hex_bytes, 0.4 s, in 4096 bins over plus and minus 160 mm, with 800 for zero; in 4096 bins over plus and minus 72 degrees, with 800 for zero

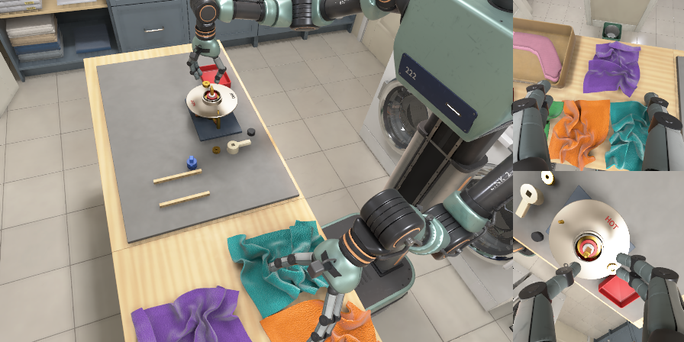R -107 758 997, 0 100 0, -92 1 38, 49, tips 0 -34 146, 12 33 146, -12 33 147. L 117 654 229, -52 82 -26, -45 0 90, 126, tips 0 75 145, 12 -74 147, -12 -74 147. Base. Camera 933, 6 78 62, 100 -7 0

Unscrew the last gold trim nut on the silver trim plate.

67794488C801802BFD9B3800800800800800800800800800800800800800800800000800800800800800800800800800800800800
